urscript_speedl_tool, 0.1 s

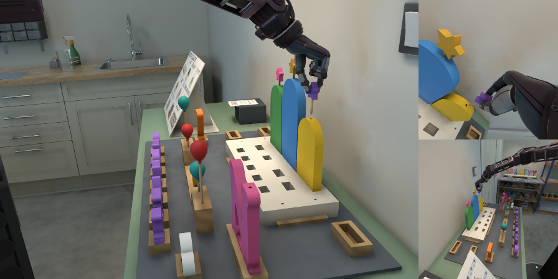R 217 185 770, 5 99 -16, 99 -3 14, 1, tips 13 30 104, 14 49 105, 5 38 53, -9 35 47, -18 35 43. Base. Camera 463, -2 36 93, 100 6 0

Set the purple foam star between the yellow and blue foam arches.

speedl(in_tool([0.005, -0.005, 0.004, -0.04, -0.01, 0.01]), a=5)
rq_move(254)
set_thumb([0.000, 0.000, 0.000])
set_index([0.000, 0.000, 0.000])
set_middle([0.000, 0.000, 0.000])
set_ring([0.000, 0.000, 0.000])
set_little([0.000, 0.000, 0.000])
set_base([0.000, 0.000, 0.00])
